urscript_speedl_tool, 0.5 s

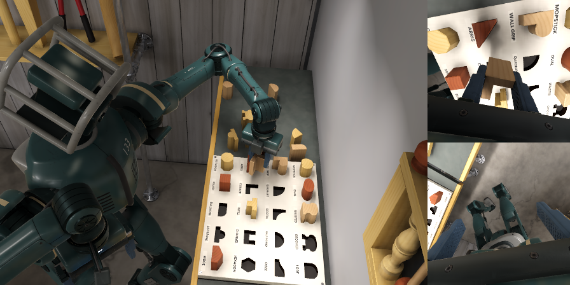R -204 756 361, 0 100 0, -77 0 -63, 110. L 144 993 830, 0 100 0, 88 0 -47, 37. Base. Camera 1124, 0 74 67, 100 -1 0

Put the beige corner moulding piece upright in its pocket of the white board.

speedl(in_tool([0.000, 0.000, 0.000, 0.00, 0.00, 0.00]), a=5) # right
rq_move(0) # right
speedl(in_tool([-0.046, -0.006, 0.080, -0.01, -0.01, -0.65]), a=5) # left
rq_move(198) # left
set_base([0.000, 0.000, 0.000])
